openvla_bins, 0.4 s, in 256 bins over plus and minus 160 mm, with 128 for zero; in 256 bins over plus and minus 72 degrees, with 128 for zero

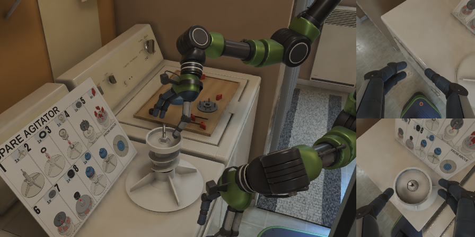R -29 11 986, -46 84 29, -45 -50 74, 91, tips 0 -54 145, 12 54 146, -12 53 146. L 67 245 785, -47 82 32, -39 -52 76, 36, tips 0 27 146, 12 -26 147, -12 -26 147. Base. Camera 776, 1 -83 -56

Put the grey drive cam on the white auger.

154 98 186 124 141 134 155 128 133 128 128 123 128 128 124 128 128 128 128 128 128 128 73 128 128 128 128 128 128 128 128 128 128 128 128
